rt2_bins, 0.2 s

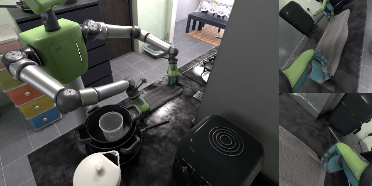R 558 92 882, 0 0 -100, 98 -19 0, 0, tips 16 35 124, 22 49 125, 7 49 126, -13 47 122, -28 49 110. L 537 452 879, 1 0 -100, -54 84 -1, 35, tips 14 -22 124, 21 -72 125, 4 -71 125, -13 -72 122, -28 -74 110. Camera 917 -414 1659, -44 58 -69, 81 59 -3

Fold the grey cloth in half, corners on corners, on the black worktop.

0 128 128 128 128 128 128 255 128 128 128 128 128 128 128 128 128 128 128 128 128 128 128 128 128 125 128 128 128 172 129 125 128 128 130 128 128 130 128 128 130 128 128 130 128
